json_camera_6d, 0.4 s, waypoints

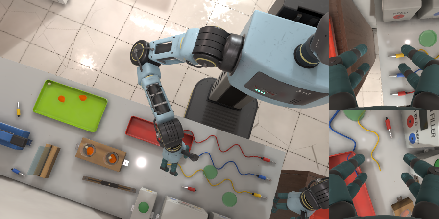R 43 196 985, 11 59 80, -50 73 -47, 61, tips 19 -39 131, 19 39 131, -19 39 131, -19 -39 131. L 425 355 943, -16 52 84, -92 -40 7, 53, tips 18 35 131, 19 -34 131, -19 -34 131, -19 35 131. Base. Camera 1136, 1 -20 -98
{"right": {"position": [0.043, 0.196, 0.985], "rotation": [0.858, 0.346, -0.378, -0.500, 0.729, -0.467], "gripper": 0.061, "thumb": [0.019, -0.039, 0.131], "index": [0.019, 0.039, 0.131], "middle": [-0.019, 0.039, 0.131], "ring": [-0.019, -0.039, 0.131]}, "left": {"position": [0.425, 0.355, 0.943], "rotation": [-0.367, 0.758, -0.539, -0.916, -0.397, 0.066], "gripper": 0.053, "thumb": [0.018, 0.035, 0.131], "index": [0.019, -0.034, 0.131], "middle": [-0.019, -0.034, 0.131], "ring": [-0.019, 0.035, 0.131]}, "base": [0.000, 0.000, 0.000]}

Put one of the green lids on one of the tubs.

{"right": {"position": [0.140, 0.237, 0.985], "rotation": [0.987, -0.092, -0.130, 0.025, 0.895, -0.446], "gripper": 0.062, "thumb": [0.019, -0.039, 0.131], "index": [0.019, 0.039, 0.131], "middle": [-0.019, 0.039, 0.131], "ring": [-0.019, -0.039, 0.131]}, "left": {"position": [0.426, 0.355, 0.944], "rotation": [-0.367, 0.758, -0.540, -0.915, -0.397, 0.065], "gripper": 0.053, "thumb": [0.018, 0.035, 0.131], "index": [0.019, -0.035, 0.131], "middle": [-0.019, -0.034, 0.131], "ring": [-0.019, 0.035, 0.131]}, "base": [0.000, 0.000, 0.000]}
